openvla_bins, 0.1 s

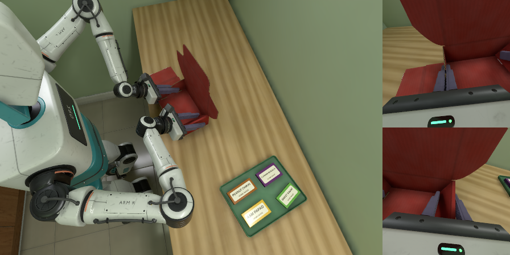R 34 -32 879, 74 -12 66, 46 80 -38, 42. L -74 -183 966, 76 -14 64, 47 80 -38, 2. Base. Camera 1685, -3 -42 -91

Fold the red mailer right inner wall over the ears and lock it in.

129 130 127 128 128 128 5 128 128 128 128 128 128 0 128 128 128
